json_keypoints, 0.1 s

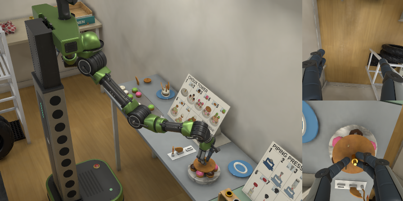R 459 -754 91, -4 -3 -100, -98 -22 4, 12, tips 0 -15 145, 12 15 147, -12 13 146. L 181 758 57, 0 0 -100, -100 0 0, 126, tips 0 75 145, 12 -74 147, -12 -74 147. Base. Camera -483 -1918 1444, 39 73 -55, 88 -48 -1
{"right": {"points": [463.6, -750.8, 211.1, 474.8, -750.9, 90.5, 443.5, -757.9, 91.9], "thumb": [0.0, -14.8, 145.3], "index": [11.5, 15.5, 147.1], "middle": [-11.5, 13.5, 146.4]}, "left": {"points": [181.7, 758.6, 177.3, 108.4, 758.5, 57.5, 254.5, 758.5, 57.2], "thumb": [0.0, 75.2, 145.4], "index": [11.5, -74.1, 146.5], "middle": [-11.5, -74.1, 146.5]}, "base": [0.0, 0.0, 0.000]}

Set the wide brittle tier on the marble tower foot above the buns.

{"right": {"points": [463.5, -750.7, 211.0, 484.7, -748.4, 90.0, 433.4, -759.9, 92.3], "thumb": [0.0, -23.5, 145.3], "index": [11.5, 26.1, 146.5], "middle": [-11.5, 25.6, 146.4]}, "left": {"points": [181.5, 758.8, 177.3, 108.3, 758.7, 57.3, 254.4, 758.7, 57.2]}, "base": [-0.1, 0.0, 0.000]}
